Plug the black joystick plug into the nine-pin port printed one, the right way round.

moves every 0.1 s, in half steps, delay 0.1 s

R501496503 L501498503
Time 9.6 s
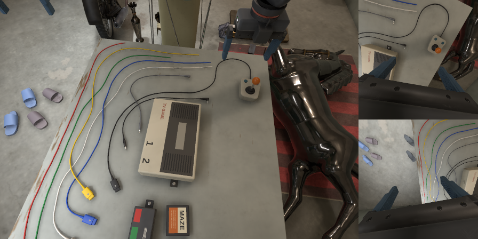C564 R401580366500600500600500498110e318543460 L547600348500600500600500498110e656559411

L496500499
L490502492497498501495
L476508479496496501500
L459514465494492500489
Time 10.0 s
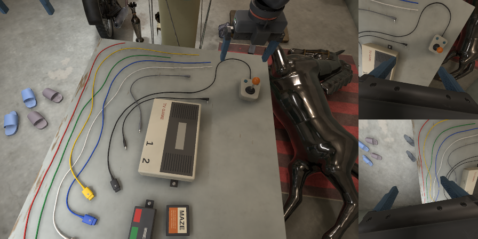C564 R401580366500600500600500498110e318543460 L545600346500600499600500499108e655560410

L444520453490490499500
L432524445487488500494
L428526439487488500500e427508443
L426528438487488500495e422508444
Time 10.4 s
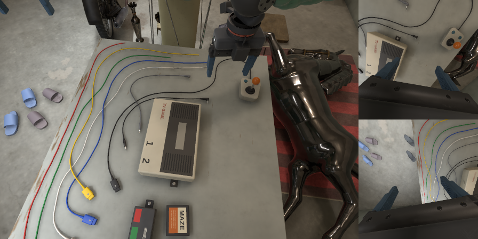C564 R401580366500600500600500498110e318543460 L532606335501600492600500507093e644561401

R503496503 L428526439485488499500e421508447
L428526439485488499494
L426526438485486499500
L428526439488486498495
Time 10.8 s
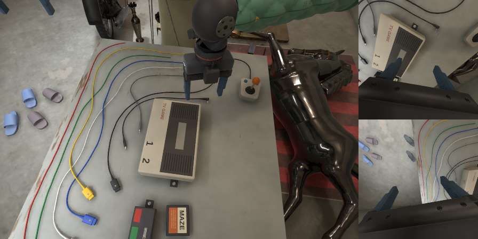C564 R401580366500600500600500498110e318543460 L515612321503599483599500517082e628562390

L426526438488488498500
L426526438486488497494e401514457
Re504500489 L426526438484488497500e399510463
L428526439486488497494e399516467
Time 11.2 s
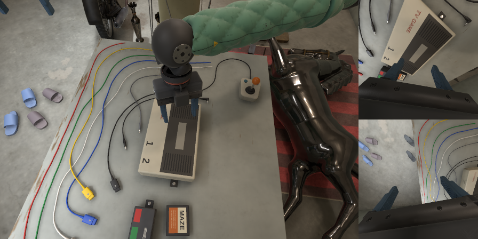C564 R401580366500600500600500498110e318542460 L499619307508597475596499526071e609564381

L430528440486488497500e396524470
L429522437486486497495e390514475
Re503500491 L428526439487486495500
R503496503 L426524438487488495494
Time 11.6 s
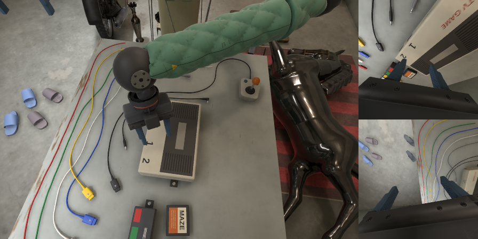C564 R401580366500600500600500498110e318544460 L482626293513594468593500536060e588566375

L428522439487488495500
L430532440487488495496
L435528444489490496500
L440532447489490496497
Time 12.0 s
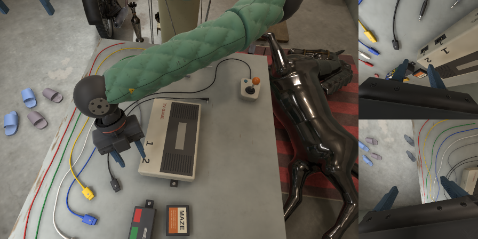C564 R401580366500600500600500498110e318543460 L466632279520590462590499544050e563569372

L449534457489490496500
L461530467491492497500
L472524476
L486516487496498499500
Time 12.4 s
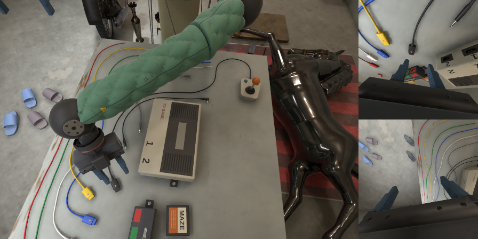C564 R401580366500600500600500498110e318543459 L455640270525587458586500550047e541575374

L496506494496498499500
hold
hold
hold
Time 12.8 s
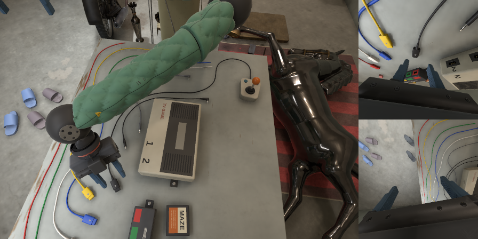C564 R401580366500600500600500498110e318543459 L453642268526587457586500551047e535577375

hold
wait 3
L505492504
hold
hold
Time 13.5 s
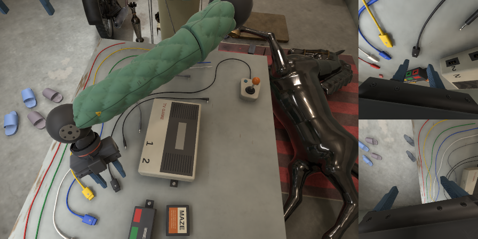C564 R401580366500600500600500498110e318543459 L453642268526586457586500551047e535577375

L503498503
hold
L501498503500500500483
L499504502
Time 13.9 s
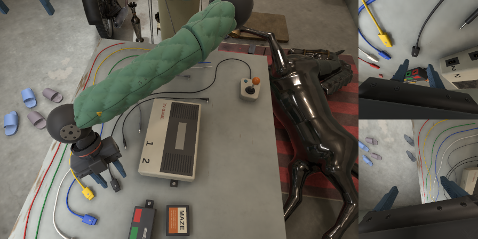C564 R401580366500600500600500498110e318543459 L454642268526586457586500551047e536577375

L496516501
L492530497
L489538496
L492534499499498502500e442530516
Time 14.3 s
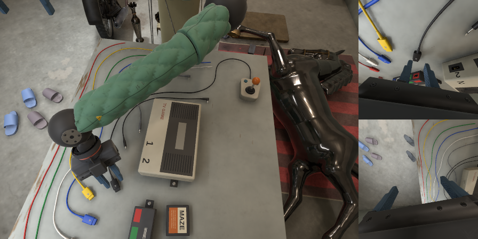C564 R401580366500600500600500498110e318543459 L452647267526587457586500551030e533580376

L497522501
L501510503
L501506504
hold
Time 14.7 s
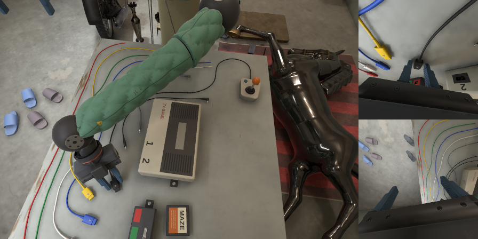C564 R401580366500600500600500498110e318543459 L451652267526587457585500552030e529583377

hold
L503496503500500500470
hold
hold
hold
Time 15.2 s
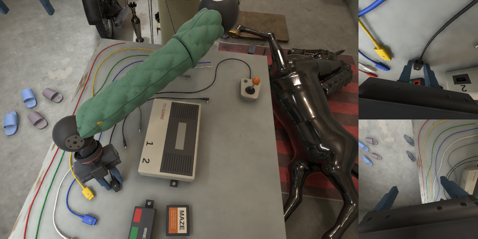C564 R401580366500600500600500498110e318543459 L451653267526587457585500552024e529583377

hold
hold
L504490506500498500500
L505484510500496500500
L507478515500490500500
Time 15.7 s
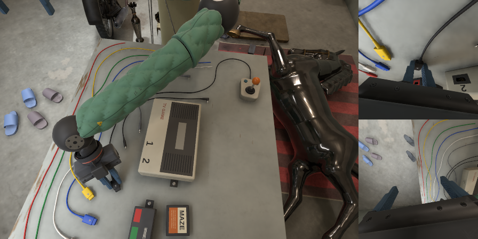C564 R401580366500600500600500498110e318543459 L451652267526587457585500552019e529583377

L507474522500484500500
L510474531500476500500
L513480536500470500500
L515488541500468500500
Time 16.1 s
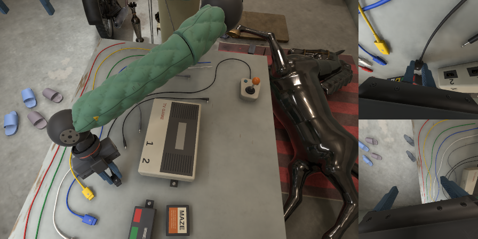C564 R401580366500600500600500498110e318543459 L452648271531587461578500562019e531581376

L516496546500466500500
L515500548500464500500e471510505
L513500547500462500500
L512498546500464500500
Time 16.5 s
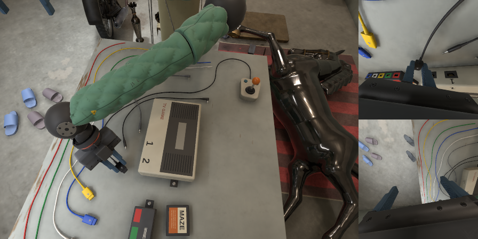C564 R401580366500600500600500498110e318543459 L455648281540587470560501580019e532580376

L513500547502464501500
L515502548502464501500
L513500547501464498500
L513500543501468498500
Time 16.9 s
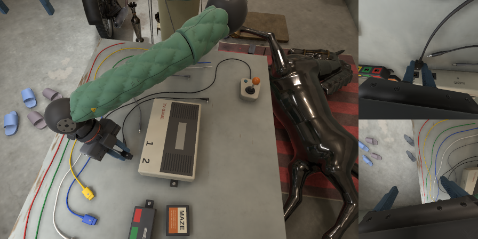C564 R401580366500600500600500498110e318543459 L458648290546587482536501593019e534582376

L511500536500472500500
L508500526500480500500
L505498516500488500500e475506506
L503498510
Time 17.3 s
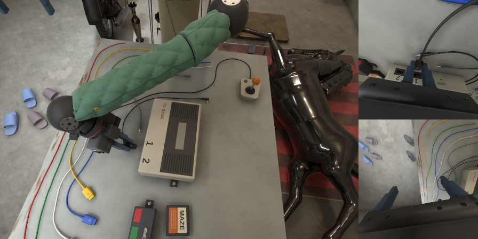C564 R401580366500600500600500498110e318543459 L459649297550586492516501599019e536585376

hold
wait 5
L501496503
hold
hold
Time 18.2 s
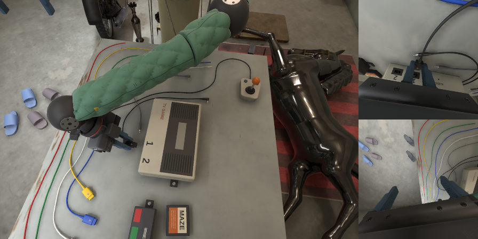C564 R401580366500600500600500498110e318543459 L459649298550586493514501599019e536584375

L501496503
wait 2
L505496504
L509494503
L516492501502498501500
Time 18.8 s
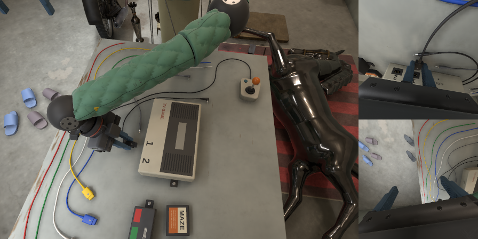C564 R401580366500600500600500498110e318543459 L460649298550586493514501599019e536584375

L521492501
L523494500499498502500
L523492500
L522492499
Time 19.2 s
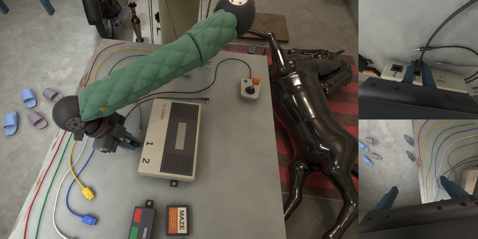C564 R401580366500600500600500498110e318543459 L464648298549587493512501599019e540584375

L516494501
L514496503
L515498501
L515498501
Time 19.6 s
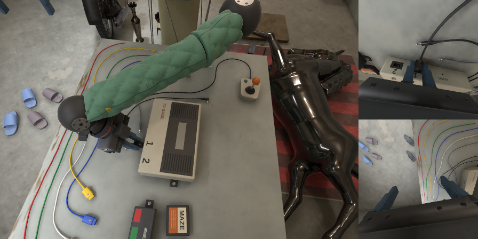C564 R401580366500600500600500498110e318543459 L467647297549587493512500599019e543584374

L515496501
L517496500
hold
R505496504
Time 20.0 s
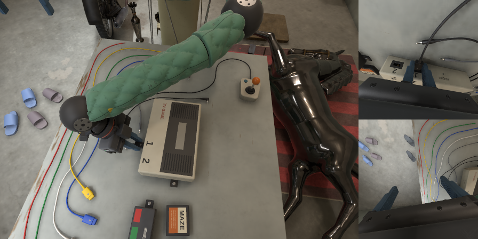C564 R401580366500600500600500498110e318543459 L468647297548587494513500599019e545584374

R503496503
hold
hold
L516498501
L519498500
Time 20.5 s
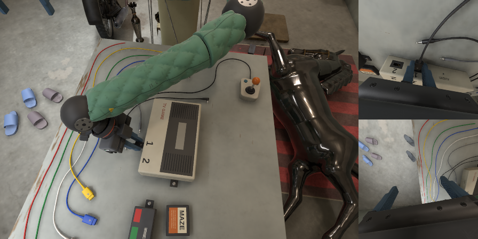C564 R401580366500600500600500498110e318543459 L468647297548588493513501599019e546584374

L523498500
L525498500
L525498500
L523498500
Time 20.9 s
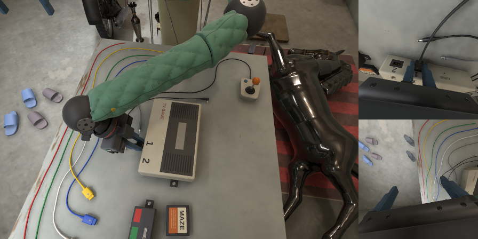C564 R401580366500600500600500498110e318543459 L469647297547588493513501599019e547584374

hold
hold
hold
L519498500
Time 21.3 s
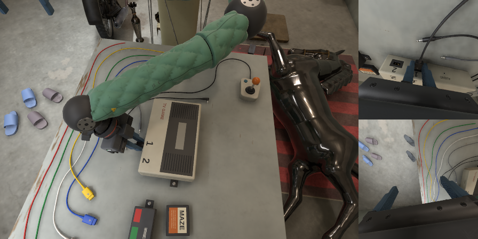C564 R400580366500600500600500498110e318543459 L469647297547588493513501599019e548584374

L516498501
L510498501
L506498502
R503496503 L503498503
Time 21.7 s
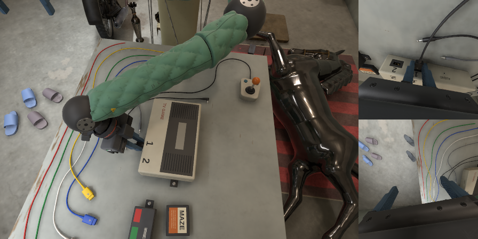C564 R401580366500600500600500498110e318543459 L469647297548588493513501599019e547584374

L501498504e465502505
hold
L499496504
hold
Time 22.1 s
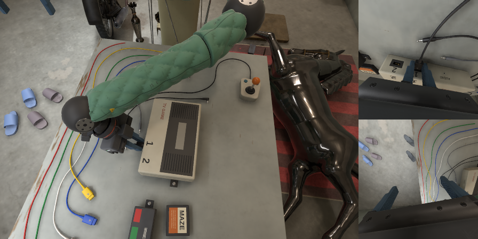C564 R401580366500600500600500498110e318543459 L469647297549587493513501599019e546583374

hold
hold
L499496504
L503496503500500500525
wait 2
